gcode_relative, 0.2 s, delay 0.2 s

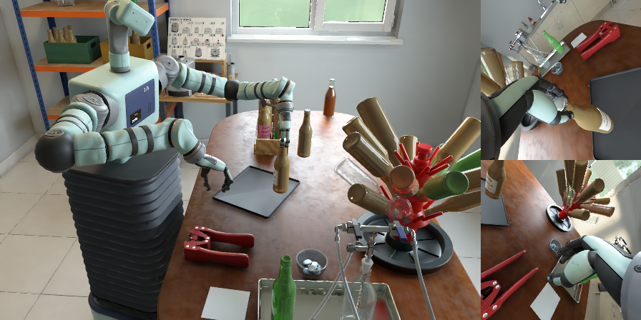R 471 -240 277, 0 0 -100, 94 34 0, 30, tips 12 18 104, 20 61 105, 5 61 106. L 563 193 225, 0 0 -100, -42 91 0, 20, tips 13 -22 104, 20 -55 106, 4 -56 105. Base. Camera 845 -1116 899, -28 82 -49, 95 32 0

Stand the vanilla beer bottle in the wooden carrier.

T1 G91 G1 X-0.3 Y-0.3 Z0.1 A0.0 B0.0 C0.0 S30.3
T2 G91 G1 X-5.9 Y11.7 Z2.2 A0.0 B0.0 C1.2 S5.9
